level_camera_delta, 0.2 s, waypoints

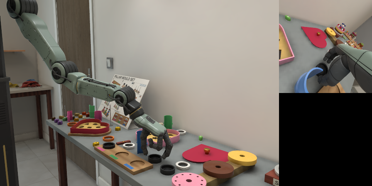R 60 424 1000, 0 100 0, 94 0 -35, 62, tips 19 16 148, 31 97 150, 8 97 150, -13 49 80. Base. Camera 1262, 0 17 98, 100 1 0

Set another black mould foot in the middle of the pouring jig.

R500510500500500500501t500501500i500500500m500500500r500500500
